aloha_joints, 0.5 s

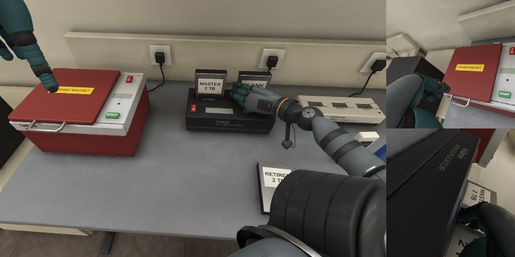R joints 135 135 -135 100 118 -20 -140, 378 -547 900, 70 -65 -30, 68 73 1, 96, tips 15 -13 123, 22 104 125, 5 102 125, -12 102 121, -28 105 101. L joints 126 8 -82 80 88 -97 72, 443 -52 1183, 0 0 -100, -100 0 0, 96, tips 15 12 123, 21 -106 124, 4 -106 125, -13 -107 122, -28 -104 102. Torso joints 696. Camera 112 -55 1334, 49 -43 -76, -66 -75 0
[2.196, 0.133, -1.435, 1.399, 1.528, -1.698, 1.264, 1.00, 0.015, 0.012, 0.123, 0.021, -0.106, 0.124, 0.004, -0.106, 0.125, -0.013, -0.107, 0.122, -0.028, -0.104, 0.102, 2.350, 2.351, -2.350, 1.741, 2.054, -0.348, -2.442, 1.00, 0.015, -0.013, 0.123, 0.022, 0.104, 0.125, 0.005, 0.102, 0.125, -0.012, 0.102, 0.121, -0.028, 0.105, 0.101, 0.696]

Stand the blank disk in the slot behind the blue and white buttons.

[2.195, 0.129, -1.436, 1.394, 1.527, -1.697, 1.263, 1.00, 0.015, 0.012, 0.123, 0.021, -0.106, 0.124, 0.004, -0.106, 0.125, -0.013, -0.107, 0.122, -0.028, -0.104, 0.102, 2.352, 2.351, -2.353, 1.738, 2.054, -0.349, -2.442, 1.00, 0.014, -0.020, 0.119, 0.022, 0.114, 0.120, 0.005, 0.110, 0.123, -0.012, 0.111, 0.119, -0.028, 0.111, 0.097, 0.696]
